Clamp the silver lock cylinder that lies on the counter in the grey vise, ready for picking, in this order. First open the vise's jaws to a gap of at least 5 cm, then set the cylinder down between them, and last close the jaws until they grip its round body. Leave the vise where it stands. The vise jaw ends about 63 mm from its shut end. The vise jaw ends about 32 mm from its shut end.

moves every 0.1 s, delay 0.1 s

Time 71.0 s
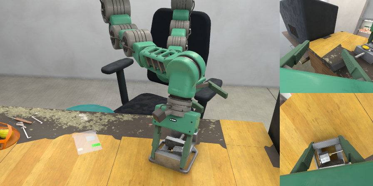C526 R519619384483593468412500548072e498568494 L568607442556515418417518447104e549599589

L512522497
L465512520
L440502534
L447495531
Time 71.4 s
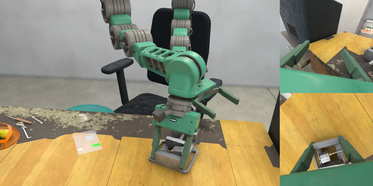C526 R519619384483593468412500547072e497568494 L570609441556514418417517446103e552598586

L480493514
L528498489
L555507474
L546519480
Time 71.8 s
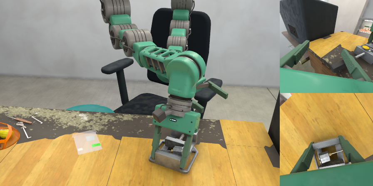C526 R519619384483593468412500548072e498568494 L568607442556515418417518447104e549599589

L512522497
L466512520
L440503534
L447495530
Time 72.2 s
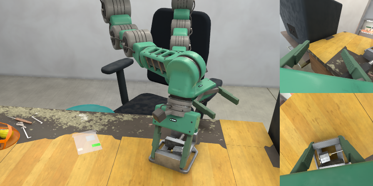C526 R519619384483593468412500548072e497569494 L569609441556514418417517446103e552597586

L480493513
L528498489
L556506474
L547519479
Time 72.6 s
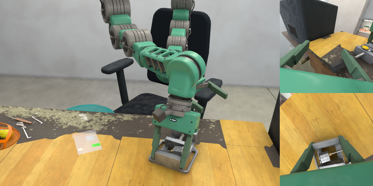C526 R519619384483593468412500548072e498568494 L567607442556515418417518447104e549599589

L512522497
L466513520
L441502534
L448495530
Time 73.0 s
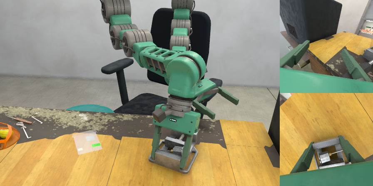C526 R519619384483593468412500548072e497568494 L572609439556514418417517446103e551597585

L475492516
L497492505
L499493503
hold
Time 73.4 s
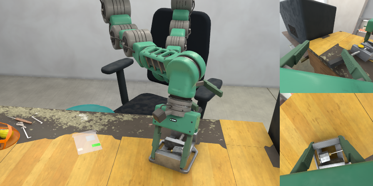C526 R519619384483593468412500548072e497568494 L560605445556515418417518447104e547599590

hold
hold
L500502504
L505503501
L531509488
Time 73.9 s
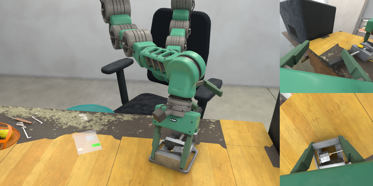C526 R519619384483593468412500548072e497568494 L560605445555515418417518447104e547599590

L554515476
L546521481501499500500
L512521497
L466513520
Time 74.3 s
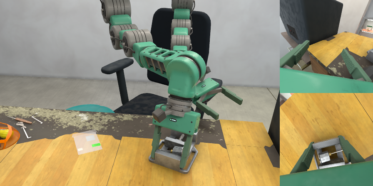C526 R519619384483593468412500548072e497568494 L575610437556515419418519446104e552596584

L440502534
L447495530
L480493513
L529498489
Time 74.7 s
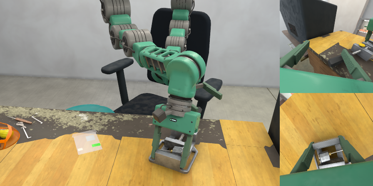C526 R519619384483593468412500547072e498568494 L560608445556515419418517446104e547599589

L557507474
L547520480
L512522497
L466512520
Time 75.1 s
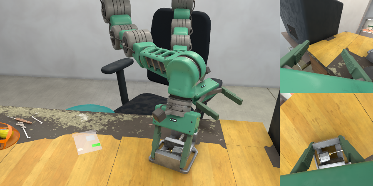C526 R519619384483593468412500548072e497569494 L575609437557515419418519446104e552596583

L440502534
L447495530
L480493513
L528498489
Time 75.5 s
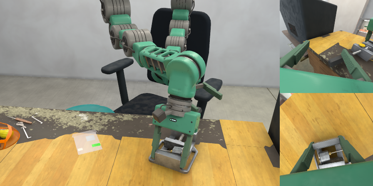C526 R519619384483593468412500548072e498568494 L559607445557515419418518446104e547599589

L556507474
L547520480
L513522497
L466513519
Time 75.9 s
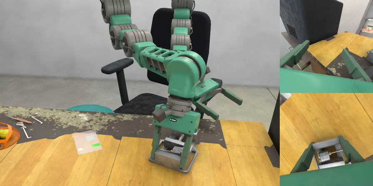C526 R519619384483593468412500548072e497568494 L575610437556515419418518446104e552595583

L440502533
L447495530
L480493514
L528498489
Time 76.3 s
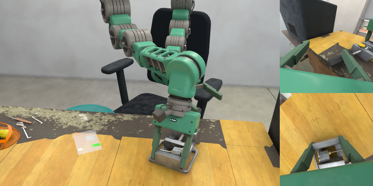C526 R519619384483593468412500547072e498568494 L560608444557515419418517446104e547599588

L556507474
L547520480
L513522497
L466512520
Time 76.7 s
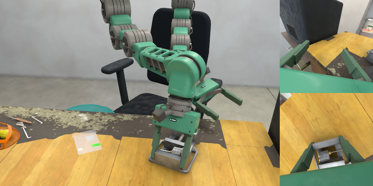C526 R519619384483593468412500548072e497569494 L575610436556515419418518446104e552595582

L440502534
L447495530
L480493513
L528498489
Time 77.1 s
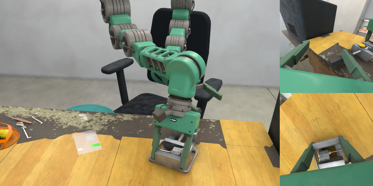C526 R519619384483593468412500547072e498568494 L559608444557515419418518446104e547598588

L556507474
L548520479
L513522497
L466512520
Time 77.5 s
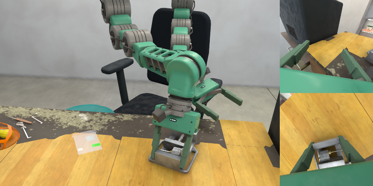C526 R519619384483593468413500548072e497568494 L575610436556515419418518446104e552595582

L440502534
L447495530
L480493514
L528498489
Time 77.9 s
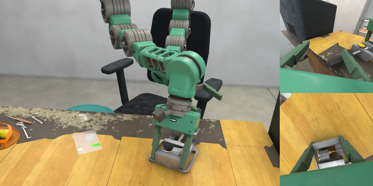C526 R519619384483593468412500548072e498568494 L559608444557515419418518446104e547598588

L556506474
L547520479
L512523497
L465513520
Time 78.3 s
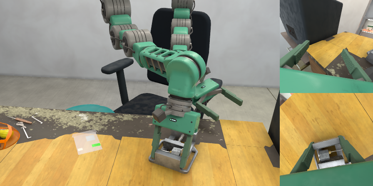C526 R519619384483593468412500548072e497568494 L575609436557515419418519446104e552594582

L440502534
L447495531
L475492516
L496492506
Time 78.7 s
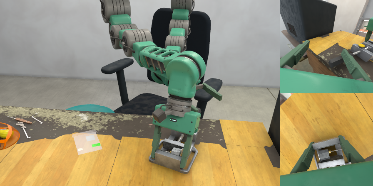C526 R519619384483593468412500548072e498568494 L559607444557515419418518446104e547598587

hold
hold
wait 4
L499503504
L499504505
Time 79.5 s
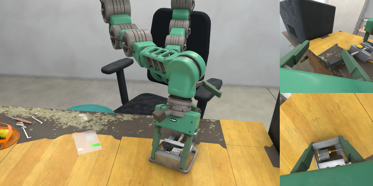C526 R519619384483593468412500548072e497568494 L558605444556515419418519447104e546598588

hold
hold
hold
L504503501
L530508488
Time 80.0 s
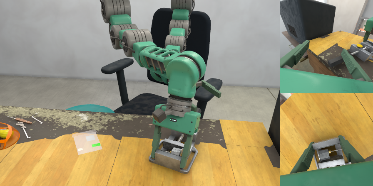C526 R519619384483593468412500548072e497568494 L558606444556515419418519447104e546598588

L555515475
L546520480
L512522497
L466512520
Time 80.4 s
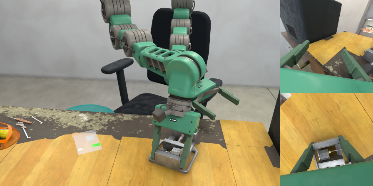C526 R519619384483593468412500548072e497568494 L572609437557515419418519446104e551595582

L440504534
L447496530
L479494514
L528500489
